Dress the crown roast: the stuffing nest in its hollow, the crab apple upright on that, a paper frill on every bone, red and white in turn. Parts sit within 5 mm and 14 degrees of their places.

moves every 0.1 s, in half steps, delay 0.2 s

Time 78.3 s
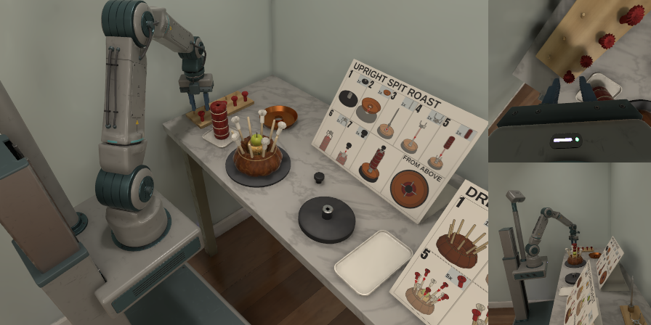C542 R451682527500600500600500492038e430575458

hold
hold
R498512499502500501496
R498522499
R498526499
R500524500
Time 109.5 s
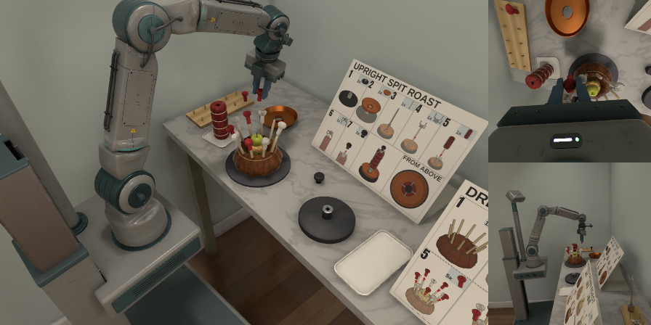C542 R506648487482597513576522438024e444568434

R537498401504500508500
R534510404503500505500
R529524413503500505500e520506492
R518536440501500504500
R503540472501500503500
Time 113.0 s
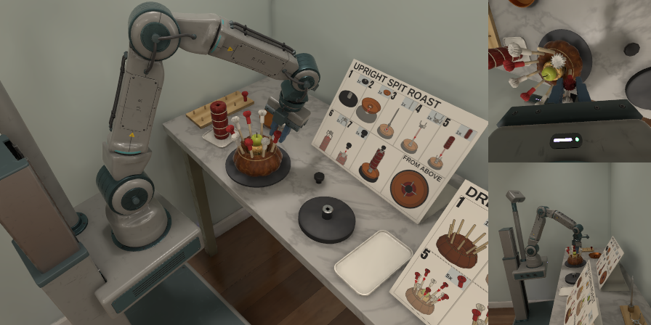C542 R513662456474595518573531440034e451569430

hold
hold
hold
R506474496
R512448496
R508440515498500499500
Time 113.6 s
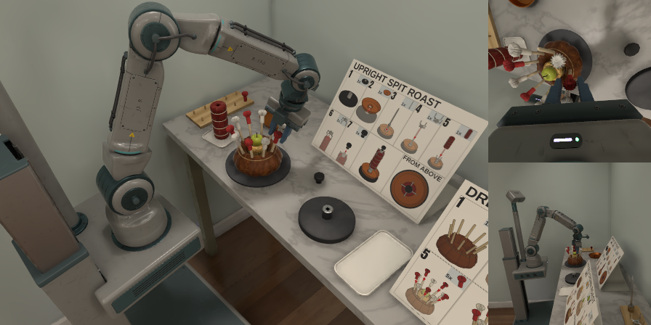C542 R513662456474595518573531440031e450569429

R498452544497500497503
R488470576497500495500
R479484596497500495500
R476496606496500494500
R473504607496500494500
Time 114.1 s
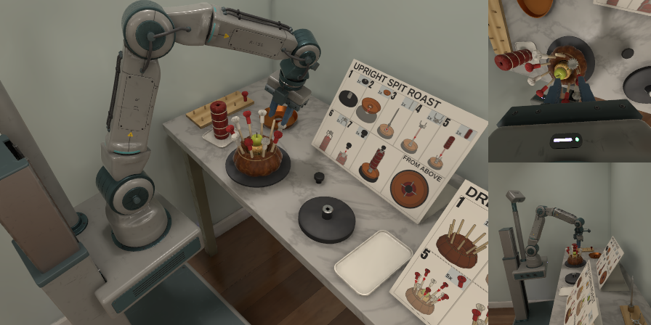C542 R513650467477596517574528439034e447569432

R472508604496500492500
R472512603494500492504
R472514603494500492500
R474518603497500491500
R473520601497500491500
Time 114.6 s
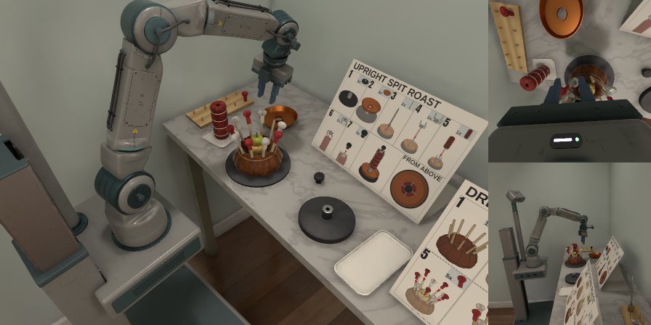C542 R507652495483598511576520438038e446572443

R473522601494500492500
R473526601494500492500
R473530601496500492500
R472530598496500492500
R472534596496500492500e491550573
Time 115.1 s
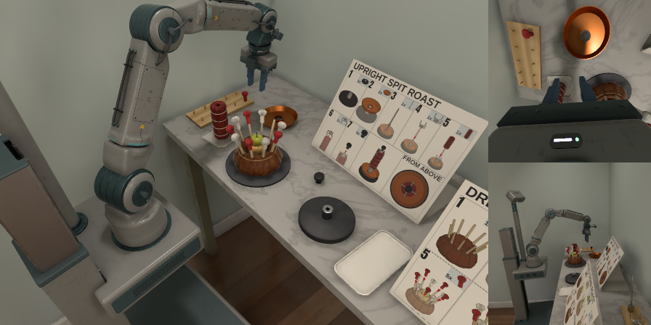C542 R500658522490599506577511437038e446580459

R473542594496500492500
R474548592496500492500
R476556585496500492500
R480562573498500493500
R486560550499500496500
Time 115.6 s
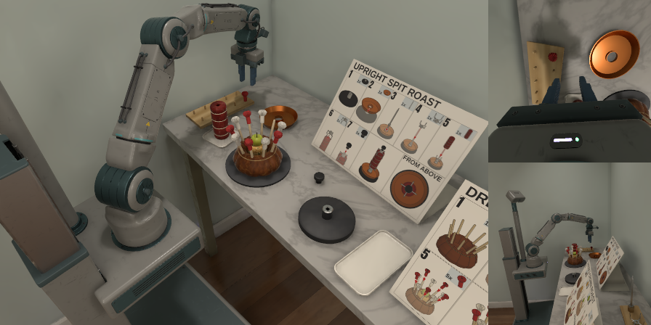C542 R493668548497600501577503437038e445596478

R494552525499500497500
R499536508
R499520502
R500508500
hold
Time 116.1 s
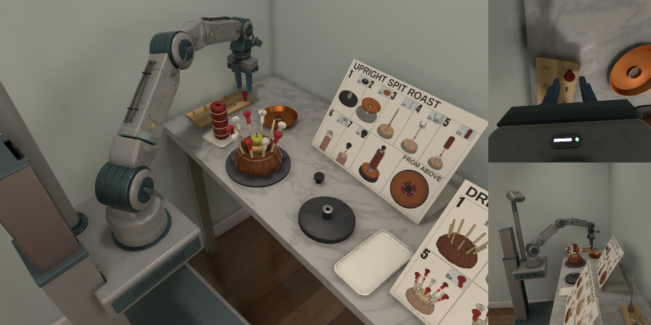C542 R491682557500600499578500437038e445605484

hold
hold
hold
R500512500500500500496
R500522500
R500526500
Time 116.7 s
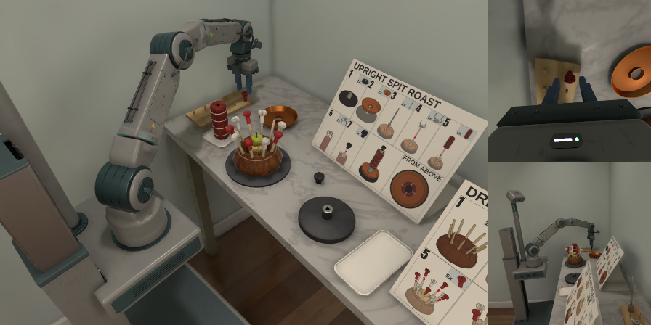C542 R491682557500600500578500437037e445605485

R502524501
R501518498
R500512500
hold
hold
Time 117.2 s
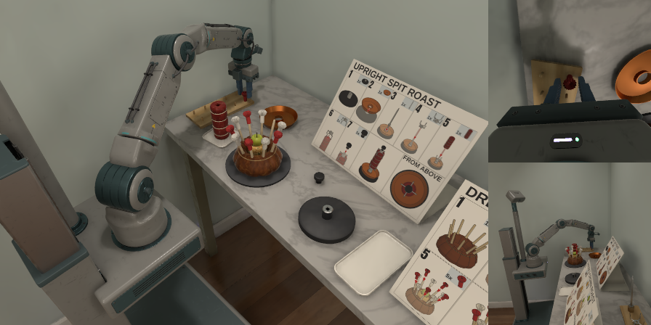C542 R491688557500600500578500437034e446607486

R500500500500500500487
hold
hold
hold
R501500498500500500496
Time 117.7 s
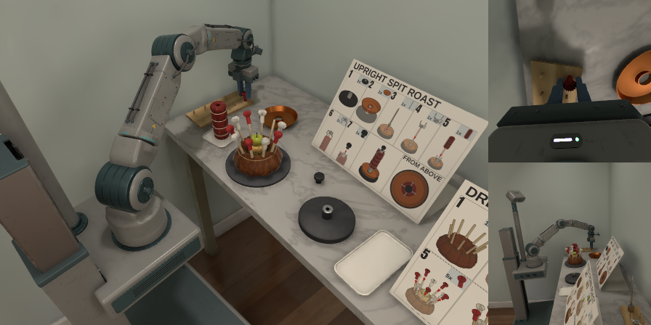C542 R491689557500600500578500437024e446607486

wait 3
R500472500
R501444498
R506420483499500502500
R513416466499500504500
R523420444496500507500
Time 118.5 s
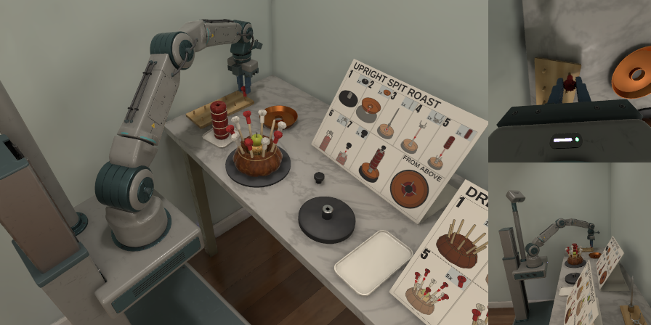C542 R491679556500600500578500437024e445603483

R528432427493500508500
R530444415493500508500
R532450409495500509500
R533456408494500511500
R535462406492500512500
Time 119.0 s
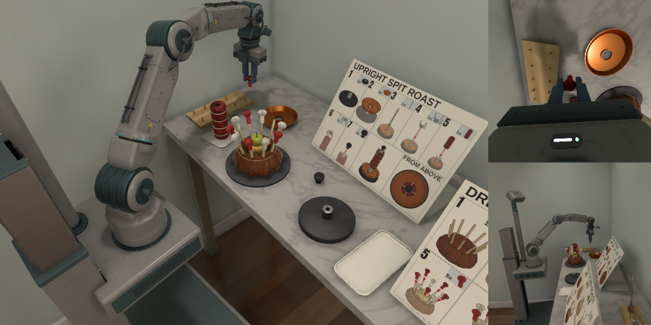C542 R498661537493600496577503437024e448590471

R536468404492500510500
R534470404492500510500
R533472401492500510500
R534478402492500510500
R535482400492500510500
